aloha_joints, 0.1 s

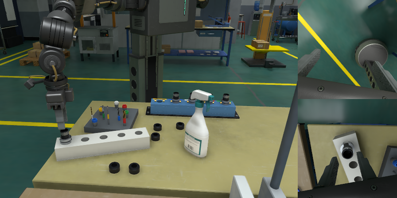R joints 88 70 -116 50 -68 17 11, 407 -743 129, 0 0 -100, -88 47 0, 40. L joints -6 132 7 114 -69 37 126, 375 510 441, 0 0 -100, 0 -100 0, 110. Torso joints 753. Base. Camera 1115 -931 503, -73 56 -39, 61 79 0
[-0.107, 2.311, 0.117, 1.982, -1.202, 0.653, 2.195, 1.00, 1.538, 1.222, -2.025, 0.867, -1.185, 0.300, 0.196, 0.36, 0.753, 0.000, 0.000, 0.000]

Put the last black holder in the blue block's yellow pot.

[-0.106, 2.311, 0.118, 1.983, -1.202, 0.653, 2.196, 1.00, 1.491, 1.219, -2.014, 0.867, -1.139, 0.304, 0.213, 0.36, 0.753, 0.000, 0.000, 0.000]
